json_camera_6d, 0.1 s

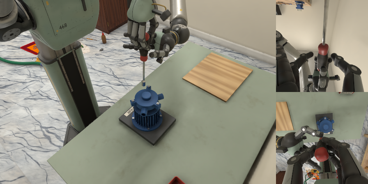R 22 -162 664, 6 69 72, -66 57 -49, 23, tips 0 -22 144, 23 9 147, 0 19 146, -23 9 147. L 25 -142 702, -65 42 -64, 76 45 -48, 48, tips 0 34 145, 23 -101 131, 0 -32 147, -23 -99 132. Base. Camera 761, -5 -68 -73
{"right": {"position": [0.022, -0.162, 0.664], "rotation": [0.746, 0.449, -0.491, -0.663, 0.566, -0.490], "gripper": 0.023, "thumb": [0.000, -0.022, 0.144], "index": [0.023, 0.009, 0.147], "middle": [0.000, 0.019, 0.146], "ring": [-0.023, 0.009, 0.147]}, "left": {"position": [0.025, -0.142, 0.702], "rotation": [-0.088, 0.791, 0.606, 0.756, 0.449, -0.476], "gripper": 0.048, "thumb": [0.000, 0.034, 0.145], "index": [0.023, -0.101, 0.131], "middle": [0.000, -0.032, 0.147], "ring": [-0.023, -0.099, 0.132]}, "base": [0.000, 0.000, 0.000]}

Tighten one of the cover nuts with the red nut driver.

{"right": {"position": [0.022, -0.163, 0.665], "rotation": [0.746, 0.449, -0.491, -0.663, 0.566, -0.490], "gripper": 0.008, "thumb": [0.000, 0.010, 0.128], "index": [0.023, 0.009, 0.147], "middle": [0.000, -0.026, 0.117], "ring": [-0.023, -0.004, 0.142]}, "left": {"position": [0.026, -0.142, 0.703], "rotation": [-0.088, 0.791, 0.606, 0.756, 0.449, -0.476], "gripper": 0.048, "thumb": [0.000, 0.034, 0.145], "index": [0.023, -0.103, 0.129], "middle": [0.000, -0.032, 0.147], "ring": [-0.023, -0.104, 0.129]}, "base": [0.000, 0.000, 0.000]}
